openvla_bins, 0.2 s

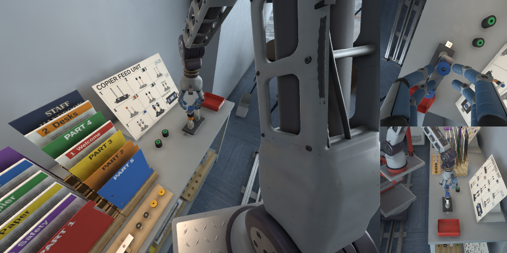R 3 -105 667, 0 68 74, -100 0 0, 34, tips 19 -25 146, 18 25 147, -18 25 147, -18 -24 147. Head -9 47. Camera 574, 0 -68 -73

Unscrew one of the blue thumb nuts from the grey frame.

134 130 127 128 188 194 69 128 128 128 128 128 128 128 128 128 128 128 128 128 128
